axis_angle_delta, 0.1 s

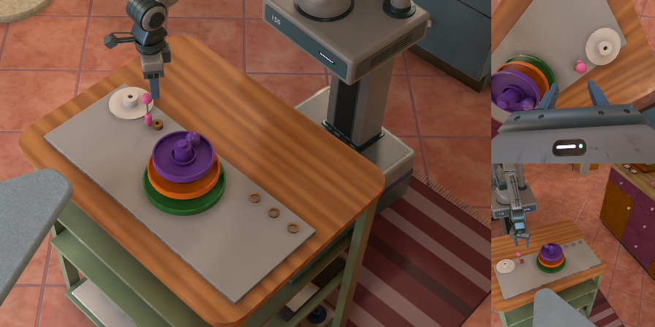R 640 -26 181, 0 0 -100, -48 -88 0, 57. Camera 1398 1140 1577, -43 -47 -77, -76 65 3

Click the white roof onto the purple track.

position: -0.1 -3.6 -0.6; rotation: 0.02 0.00 -1.00 9.5
